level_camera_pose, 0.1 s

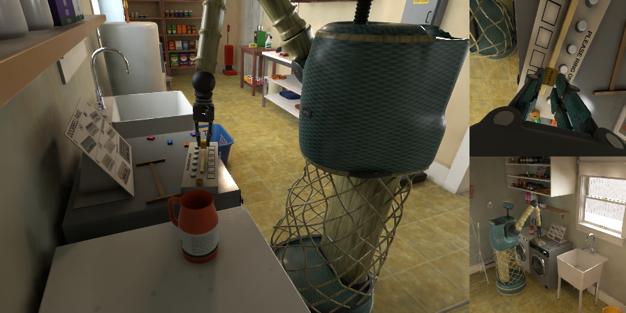R -123 472 1015, -4 100 -7, -99 -5 -10, 23. Base. Camera 573, 0 47 88, 100 -1 0
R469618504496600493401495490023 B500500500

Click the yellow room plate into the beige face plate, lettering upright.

R475621500496600493400496493000
